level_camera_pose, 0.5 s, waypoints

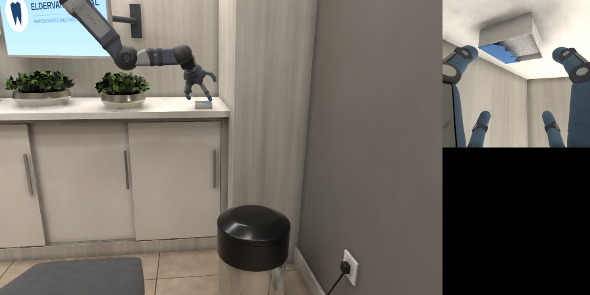R -92 157 1570, 24 63 74, -54 -55 64, 133, tips 0 -76 148, 73 0 149, 0 73 149, -73 0 149. Base. Camera 1012, 0 27 96, 100 -1 0
R477539643524563574446445564133t500500500i500500500m500500500r500500500 B500500500

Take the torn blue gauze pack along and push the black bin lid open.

R480540646510564576436446555142t500497499i506500498m500506498r494500498
